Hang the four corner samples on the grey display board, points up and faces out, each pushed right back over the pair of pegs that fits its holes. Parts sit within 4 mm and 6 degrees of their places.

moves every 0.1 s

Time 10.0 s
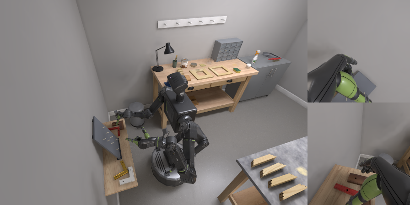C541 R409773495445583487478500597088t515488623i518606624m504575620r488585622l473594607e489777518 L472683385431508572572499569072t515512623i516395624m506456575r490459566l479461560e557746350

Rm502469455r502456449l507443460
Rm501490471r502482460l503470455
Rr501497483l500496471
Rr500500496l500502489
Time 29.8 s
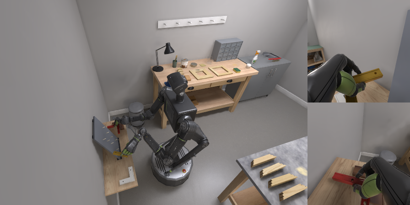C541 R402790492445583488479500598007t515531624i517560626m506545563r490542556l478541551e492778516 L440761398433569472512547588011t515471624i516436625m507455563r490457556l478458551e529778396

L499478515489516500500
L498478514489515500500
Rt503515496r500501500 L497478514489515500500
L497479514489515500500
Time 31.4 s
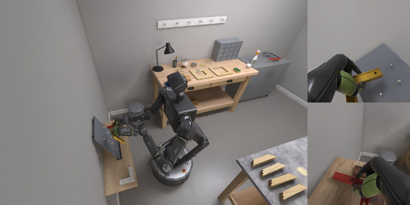C541 R402790492445583488479500598007t516531624i517560626m506545563r490543556l478541551e492778516 L426731421420560498560580504011t515471624i516436625m507455563r490457556l478458551e523753368

L486486510489516499500
L485487511489516500500
L484487511489515500500
L483487511489515499500
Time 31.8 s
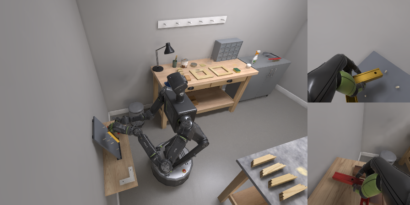C541 R402790492445583488479500598007t516531624i517560626m506545563r490543556l478541551e492778516 L418725426421561508558577474011t516471624i516436625m507455563r490457556l478458551e520741363

L483487510489516499500
L483488510489516500500
L483488510489515500500
L484489509490514499500e490448499
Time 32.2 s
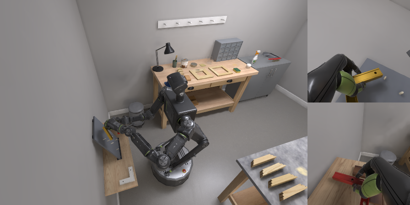C541 R402790492445583488479500598007t516531624i517560626m506545563r490543556l478541551e492778516 L410721431424564515549571449011t516471624i516436625m507455563r490457556l478458551e515724361

Re500499500 L489491507493510499500e492455501
L493493504495506500500
L497497502
Rt503515496 L499497501499501500500
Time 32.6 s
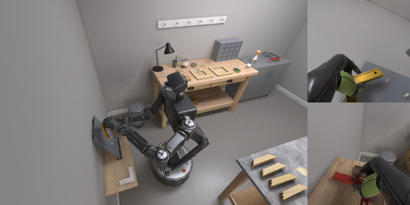C541 R402790492445583488479500598007t516531624i517560626m506545563r490543556l478541551e492778516 L407719432426565517545567441011t516471624i516436625m507455563r490457556l478458551e513710362

L501499501500501500500
L501499501
hold
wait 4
L502499502
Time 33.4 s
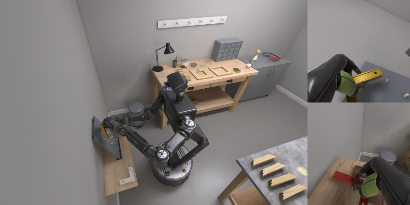C541 R402790492445583488479500598007t517531625i517560626m506545563r490543556l478541551e492778516 L407719432426565518544567441011t516471624i516436625m507455563r490457556l478458551e512710362

hold
hold
hold
L501502502
L501507505
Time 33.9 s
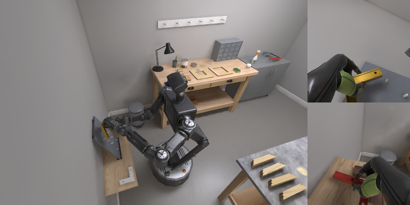C541 R402790492445583488479500598007t517531625i517560626m506545563r490543556l478541551e492778516 L408719432426565518544567441011t516471624i516436625m507455563r490457556l478458551e512711362

L501513508499501500500
L500517510
L499518509499501500500
L498516508
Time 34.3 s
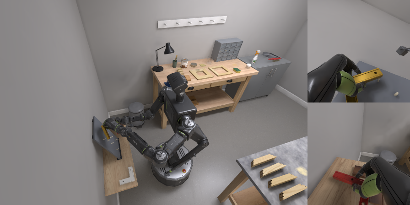C541 R402790492445583488479500598007t517531625i517560626m506545563r490543556l478541551e492778516 L407727436426565518544567439011t516471624i516436625m507455563r490457556l478458551e511717364

L496510504
L495506501
L495503500
L494502499
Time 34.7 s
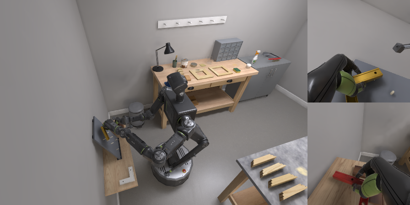C541 R402790492445583488479500598007t517531625i517560626m506545563r490543556l478541551e492778516 L405731437426565518544567439011t516471624i516436625m507455563r490457556l478458551e509719365

L494501498
L494501498
L496501499
L498500500
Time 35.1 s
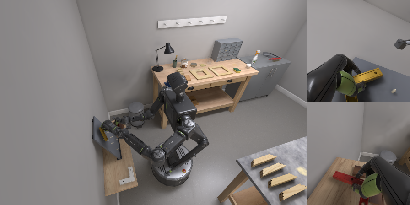C541 R402790492445583488479500598007t517531625i517560626m506545563r490543556l478541551e492778516 L402732436426565518543567439011t516471624i516436625m507455563r490457556l478458551e508718367

hold
hold
hold
R504496499501497501500 L500499500
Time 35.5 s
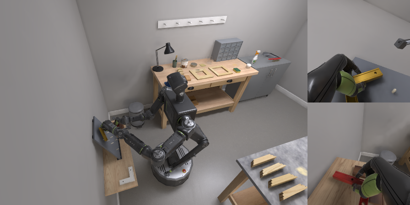C541 R403790492445583488479500598007t517531625i517560626m506545563r490543556l478541551e492778516 L401732436426565518543567439011t516471624i516436625m507455563r490457556l478458551e508718367

R508493497503494502500 L498500500
R513489494505491504500e505505512 L496501499
R517486492507488506500 L494501498
R520484490508486507500 L493501499
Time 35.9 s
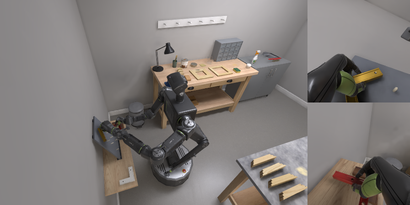C541 R408785489442580487464489593007t517531625i517560626m506545563r490543556l478541551e494781521 L399733435426565518543566439011t516471624i516436625m507455563r490457556l478458551e507716368

R521484489509485507500 L493502499
R520483489509484507500 L495501499
R519484489509484507500 L496501498499500499500t501489497i501510497
R517485489509485506500t501515495 Lt500496499i500503499
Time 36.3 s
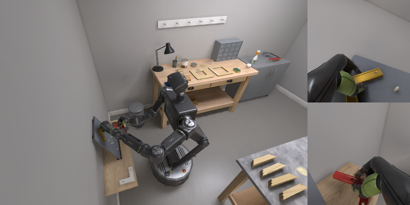C541 R417778483437576484446472579007t517531625i517560626m506545563r490543556l478541551e498783528 L398733435427565519543566439011t517472624i516436625m507455563r490457556l478458551e505713369

R516485489509485506500 L497502499500500500500t499501500i500499500
R516485488509484507500e499498520 L499501500t499503500i500497500
R516485488509484507500 L501500500t499505500i500494500
R515486488508485507500 L502500500t498507500i500492500m500501505r500502504l500501504
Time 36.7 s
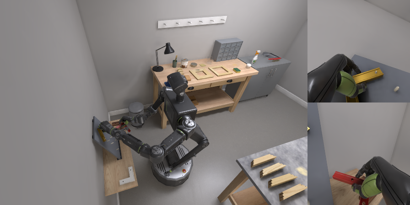C541 R423772478434573480434458563007t516531624i517560626m506545563r490543556l478541551e499782536 L397733435427565519543566439015t517474624i516433625m507455563r490457556l478458551e505713369

R514487488508485507500 L503499500t497507500i499492500m500501506l500501503
R513487487509484507500 L505498501t497506500i499497500m500500506r500502507l501502506
R512487487509484507500 L509496503t498504500m500500506r500500504l500500503
R510487487509485507500e491492516 L515494505t500500501m500500505r500500502l500499503
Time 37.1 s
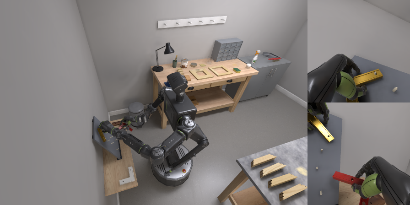C541 R429767472432569473427442536007t516531624i517560626m506545563r490543556l478541551e498781543 L400733435427565519543566439025t514482624i515427625m507456571r490459562l478460556e506715368

R509488486509485507500e489490515 L519493505501499500500t500498500m500501504r500500502l500500502
R507490485509484507500 L523496503503497500500m499500502
R506490485508484507500 L525499498505494500500r500500502
R505491484508484506500 L524503492507490499500t500499500m500500501r500500502l501500501
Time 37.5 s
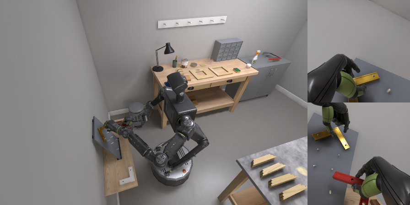C541 R431762465432566467428431511007t516531624i517560626m506545563r490543556l478541551e493777549 L410732435426565517548569446023t514479624i515427625m506457574r490459564l478460558e512726364

R503491484509484506500 L522506487509487499500t500505500i500495500l501500501
R501492484509485507500 L520509485511485499500
R500493483508485507500 L520510484511484499500r500501501l500501501
R499494483508484507500e483483510 L520511485511485499500
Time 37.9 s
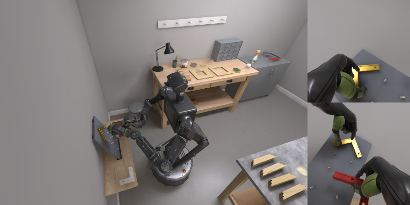C541 R432759457434564460436425485007t516531624i517560626m506545563r490543556l478541551e488771553 L418736428424564511559575469030t514484624i515422625m506457574r490460566l479461560e520745365

R498493483509484507500 L519511485511485500500
R497495483509484507500 L519511485511485499500
R496495482509484506500 L519512485511485499500
R494495482509484506500 L518512485511485499500
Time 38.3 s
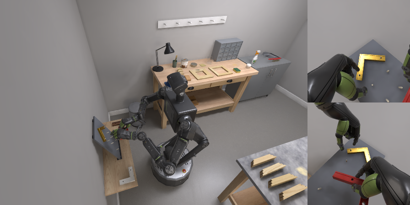C541 R430758449438564454450423460007t516531624i517560626m506545563r490543556l478541551e480764555 L426741421423564504564577496030t514484624i515422625m506457574r490460566l478461560e529758368

R494496481509484507500 L517512485511485499500
R493497481508485507500 L517513485511485499500
R492497480508485507500 L516513485511485499500e513518513
R491497480509484507500 L516513485511485499500
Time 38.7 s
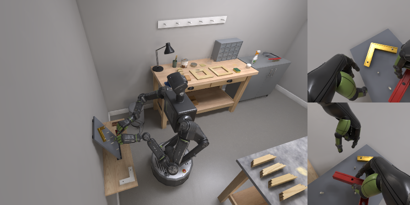C541 R426757440443564449470426440007t516531624i517560626m506545563r490543556l478541551e473755555 L433747413424565498563574523030t514484624i515422625m506457574r490460566l478461560e536768374

R491497480509484506500 L515514485511485498500
R491497481509485506500 L514514484511485498500
R492497482508486506500 L513514484511485499500
R494498487505490504500 L513514484511485499500
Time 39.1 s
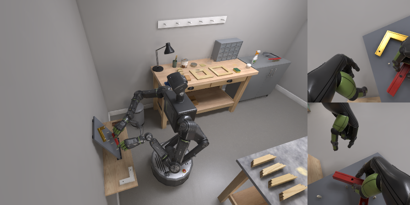C541 R422757432448566446490433427007t516531624i517560626m506545563r490543556l478541551e464741551 L439753405427568492556567549030t514484624i515422625m506457574r490460566l478461560e541775380

R497498492503494503500 L513514484511485499500
R499498497502497502500 L512514483510485499500e506509512
R500498499501498500500 L511515482510485499500
L510515482511485498500
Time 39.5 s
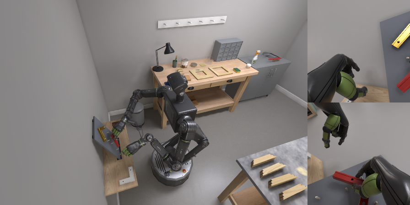C541 R421756430450567445495434425007t516531624i517560626m506545563r490543556l478541551e462737549 L444760397430571487544556570030t514484624i515422625m506457574r490460566l478461560e545780386

R501499500500500500500 L510516482511485498500
R501499501 L509516482511485499500
L508516481511485499500
L508516481511485499500e498504510
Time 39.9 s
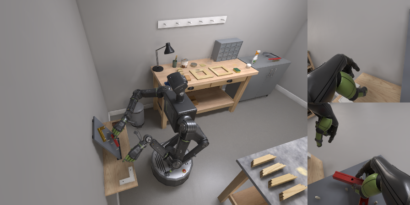C541 R421756430450567445495434425007t516531624i517560626m506545563r490543556l478541551e462737549 L448767390434574485529544585030t514484624i515422625m506457574r490460566l478461560e546783392

L508516481511485499500
L507516481511485499500
L507517480511485498500
L506517480511485498500
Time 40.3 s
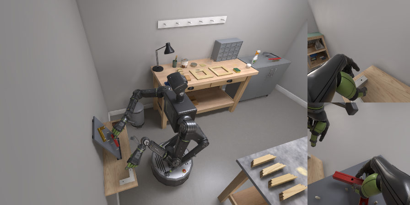C541 R421756430450567445495434425007t516531624i517560626m506545563r490543556l478541551e462737549 L451775381440578483509528596030t514484624i515422625m506457574r490460566l478461560e545785397

L506517480511485499500
L505517480511485499500
L505517480511485499500e492497498
L505517481510486499500e493494490
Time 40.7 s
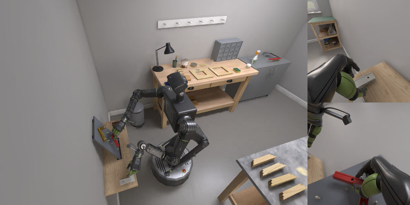C541 R421756430449567445495434425007t516531624i517560626m506545563r490543556l478541551e462737549 L453784371446582484484509598030t514484624i515422625m506457574r490460566l478461560e542785399

L505515482509487499500e493495494
L504511486507490499500
L502506492505494499500
L501502496
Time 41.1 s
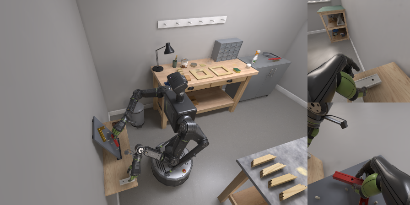C541 R421756430449567445495434425007t516531624i517560626m506545563r490543556l478541551e462737549 L454789366449585485472500596030t514484624i515422625m506457574r490460566l478461560e540783398

L501500498500499500500
hold
hold
hold
R502503501500500501500 L499504500
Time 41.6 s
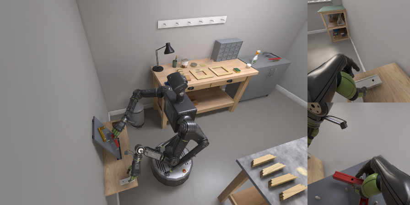C541 R421756430449567445495434425007t516531624i517560626m506545563r490543556l478541551e462737549 L454789365449585484472501596030t514484624i515422625m506457574r490460566l478461560e540783398

R502507501 L496510500
R502511502499500502500 L494518499501500500500
R501513502499500503500 L493522499t500494500i500505500
R499511500 L494521499e502500496
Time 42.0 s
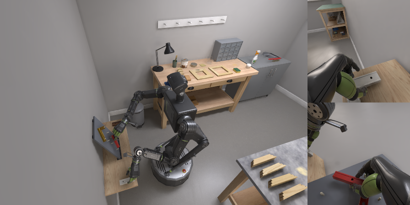C541 R422761431448565445497434425007t516531624i517560626m506545563r490543556l478541551e464743549 L451796365449585485472500596029t514483624i515423625m506457574r490460566l478461560e540784400

R497505499499500501500 L497517500e503499493
R495503498 L500511499t500496500i500504500
R494502498 L501507500t500496500i500504500
R494501498 Li500504500
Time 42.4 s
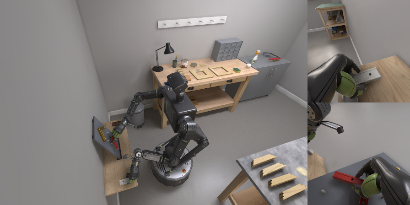C541 R419763430447564444497433426007t516531624i517560626m506545563r490543556l478541551e464745548 L451802364449585485472500596019t515477624i515428625m507457574r490460566l478461560e541784398

R494501499 Lt500496500i500504500
R496501499 Lt500499500i500502500
R498500499 Lt501493499i501507499m500500498r500500498l500500498
Lt502488497i502513497m500500497r500500497l501500497
